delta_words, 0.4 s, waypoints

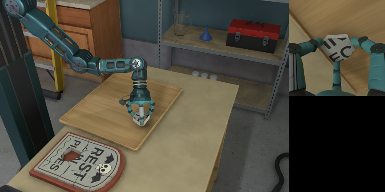R -28 840 1000, 1 100 -1, -6 1 100, 68, tips 0 -42 152, 37 21 152, -37 21 152. Base. Camera 899, -1 59 81, 100 2 0

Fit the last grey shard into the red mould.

R left 36 up 32 near 37 tipaway 1 cw 39 tipright 1 close 15t500511497i488493497m514492497 B500500500
